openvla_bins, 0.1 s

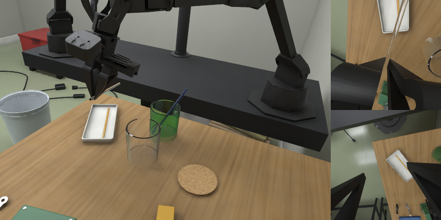R -171 -245 697, -13 85 51, 93 28 -25, 66. L -157 -34 546, -34 86 38, 91 41 -12, 5. Camera 420, 6 -85 -52

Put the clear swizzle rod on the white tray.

128 128 128 128 128 128 255 124 132 137 133 119 117 0
